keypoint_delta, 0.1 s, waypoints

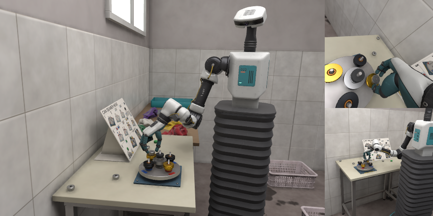R -41 425 1099, 1 100 1, -94 1 -34, 31, tips 15 23 124, 24 69 125, 6 69 125, -10 43 56, -22 41 51. Base. Camera 1379, 0 20 98, 100 -2 0

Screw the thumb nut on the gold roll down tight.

R501499500479500530520500468t500499500i500502500m500503500r500498508l501498504 B500500500
